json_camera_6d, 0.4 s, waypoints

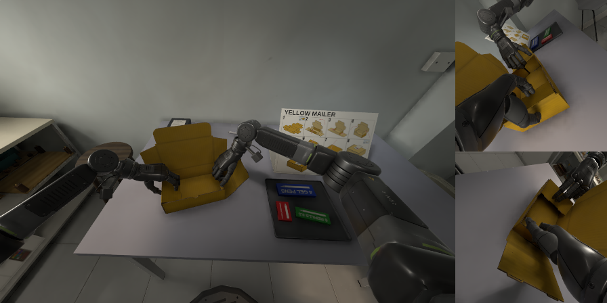R 16 104 641, 18 68 71, -94 33 -8, 0, tips 65 95 79, 23 80 105, 5 84 111, -13 79 106, -32 69 91. L -227 144 578, 18 69 70, -94 32 -8, 45, tips 15 -17 124, 23 -76 125, 7 -77 126, -10 -40 66, -21 -39 60. Base. Head -15 36. Camera 563, 3 -75 -67
{"right": {"position": [0.016, 0.104, 0.641], "rotation": [0.291, 0.656, -0.697, -0.940, 0.330, -0.082], "gripper": 0.000, "thumb": [0.065, 0.095, 0.079], "index": [0.023, 0.080, 0.105], "middle": [0.005, 0.084, 0.111], "ring": [-0.013, 0.079, 0.106], "little": [-0.032, 0.069, 0.091]}, "left": {"position": [-0.227, 0.144, 0.578], "rotation": [0.282, 0.645, -0.710, -0.943, 0.324, -0.080], "gripper": 0.045, "thumb": [0.015, -0.017, 0.124], "index": [0.023, -0.076, 0.125], "middle": [0.007, -0.077, 0.126], "ring": [-0.010, -0.040, 0.066], "little": [-0.021, -0.039, 0.060]}, "base": [0.000, 0.000, 0.000], "head": [-0.254, 0.621]}

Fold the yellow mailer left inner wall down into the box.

{"right": {"position": [0.020, 0.114, 0.650], "rotation": [0.291, 0.643, -0.709, -0.931, 0.361, -0.054], "gripper": 0.000, "thumb": [0.065, 0.096, 0.080], "index": [0.025, 0.082, 0.106], "middle": [0.005, 0.084, 0.111], "ring": [-0.016, 0.081, 0.107], "little": [-0.032, 0.069, 0.091]}, "left": {"position": [-0.231, 0.154, 0.588], "rotation": [0.282, 0.642, -0.713, -0.951, 0.287, -0.119], "gripper": 0.033, "thumb": [0.016, -0.025, 0.123], "index": [0.024, -0.071, 0.125], "middle": [0.006, -0.073, 0.124], "ring": [-0.010, -0.040, 0.064], "little": [-0.021, -0.039, 0.058]}, "base": [0.000, 0.000, 0.000], "head": [-0.254, 0.621]}
